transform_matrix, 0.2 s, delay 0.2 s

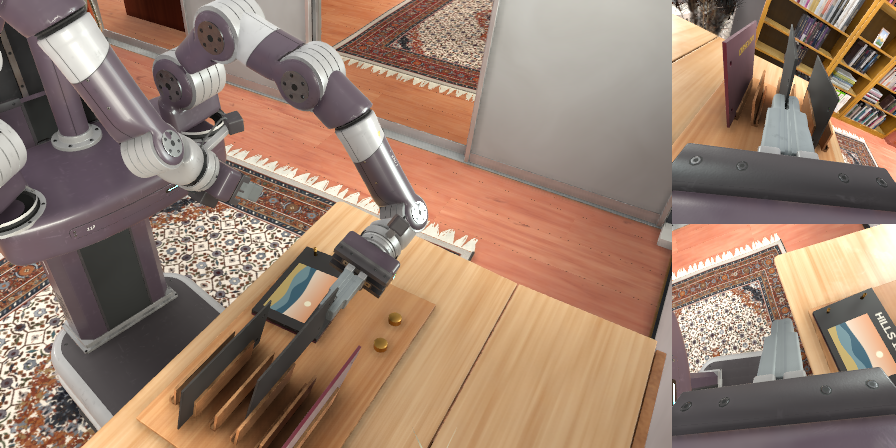R 303 124 164, -2 71 -71, 100 2 0, 0. L 543 61 114, 17 -98 -10, -94 -19 27, 2. Base. Camera 922 -336 741, -52 56 -65, 73 69 1
right matrix: -0.013 1.000 -0.015 0.303 0.705 0.020 0.709 0.124 0.709 -0.002 -0.705 0.164; gripper: 0.000
left matrix: 0.289 -0.943 0.168 0.543 -0.052 -0.191 -0.980 0.061 0.956 0.274 -0.104 0.114; gripper: 0.002
base: 0.000 0.000 0.000

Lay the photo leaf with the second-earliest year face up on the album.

right matrix: -0.013 1.000 -0.015 0.303 0.706 0.020 0.708 0.124 0.708 -0.001 -0.706 0.164
left matrix: 0.289 -0.943 0.165 0.528 -0.051 -0.187 -0.981 0.155 0.956 0.275 -0.102 0.124; gripper: 0.000
